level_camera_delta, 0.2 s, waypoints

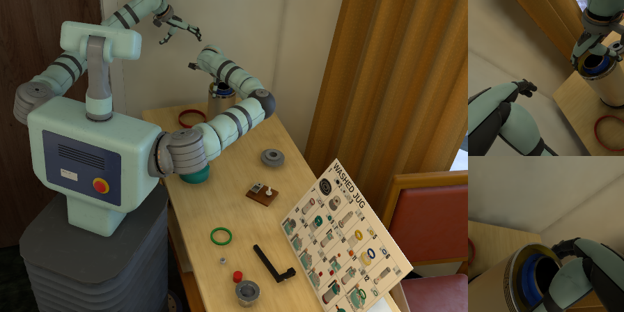R 37 1070 1558, 6 100 -3, 52 0 86, 81, tips 13 -16 101, 18 94 101, 4 93 105. L -124 948 1655, 0 100 1, -95 0 -32, 81, tips 12 31 89, 18 -110 89, 3 -111 91. Base. Camera 1290, 5 67 74, 100 -7 0

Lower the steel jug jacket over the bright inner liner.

R501512499501500502500t498530504i497469504m501479501 L499499499500501500500t499500500i500500500m500499500 B500500500
